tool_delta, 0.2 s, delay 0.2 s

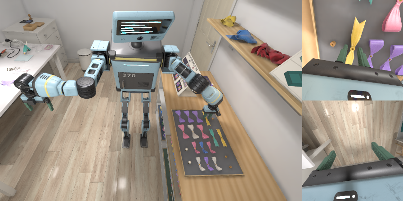R -624 742 645, 0 100 0, 100 0 6, 110. L 539 938 817, 0 100 0, -100 0 -5, 30. Base. Camera 969, 6 69 72, 100 -8 0

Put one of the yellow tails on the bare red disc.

R500500500 L500500501500500500471 B500500500
